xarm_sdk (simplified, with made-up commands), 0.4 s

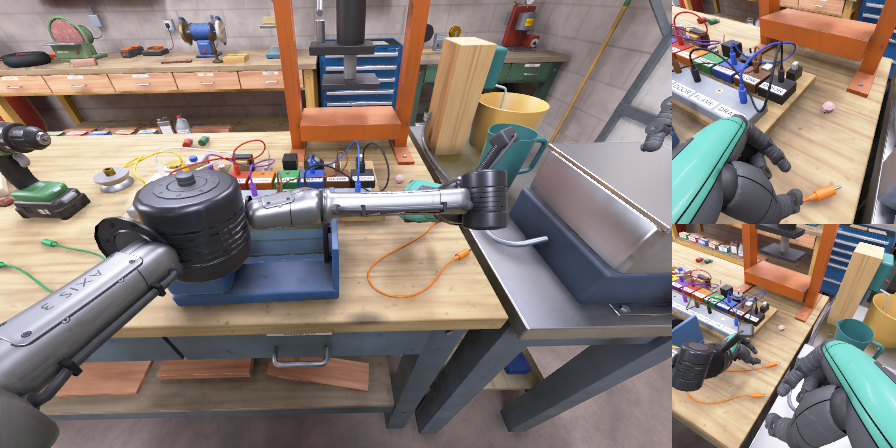R 433 -302 282, -14 46 -88, 96 29 0, 10, tips 15 29 124, 15 64 126, 6 44 75, -10 40 66, -21 39 60. L 592 -127 66, 51 -36 -79, -57 -82 1, 10, tips 15 -29 124, 15 -65 126, 7 -43 74, -10 -40 66, -22 -39 59. Base. Head 7 34. Camera 141 10 406, 74 10 -66, 12 -99 -1
right.set_servo_cartesian([433.2, -302.5, 282.5, 179.7, -28.6, 107.2])
right.set_gripper_position(90)
right.move_thumb(15.1, 28.8, 124.4)
right.move_index(15.0, 64.4, 125.6)
right.move_middle(6.5, 43.6, 74.5)
right.move_ring(-9.8, 40.3, 66.3)
right.move_little(-21.4, 39.2, 60.0)
left.set_servo_cartesian([591.7, -126.8, 65.6, 179.5, -38.2, -34.2])
left.set_gripper_position(91)
left.move_thumb(15.4, -28.7, 124.1)
left.move_index(15.1, -64.7, 125.8)
left.move_middle(6.6, -43.2, 73.7)
left.move_ring(-10.3, -40.3, 65.7)
left.move_little(-21.7, -38.9, 59.4)
base.move(0.0, 0.0, 0.0)
head.move(6.8, 34.3)

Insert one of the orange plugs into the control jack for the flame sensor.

right.set_servo_cartesian([433.1, -301.9, 282.6, 179.7, -28.6, 107.2])
right.set_gripper_position(92)
right.move_thumb(15.2, 28.7, 124.4)
right.move_index(14.6, 64.8, 125.6)
right.move_middle(6.4, 43.5, 74.6)
right.move_ring(-9.9, 40.3, 66.5)
right.move_little(-21.3, 39.4, 59.6)
left.set_servo_cartesian([603.4, -136.0, 53.9, 179.9, -38.2, -33.8])
left.set_gripper_position(93)
left.move_thumb(15.3, -28.7, 124.1)
left.move_index(15.0, -64.1, 125.8)
left.move_middle(6.5, -43.2, 73.9)
left.move_ring(-10.5, -40.6, 64.9)
left.move_little(-20.7, -38.9, 58.7)
base.move(-0.1, 0.1, 0.0)
head.move(6.6, 34.3)
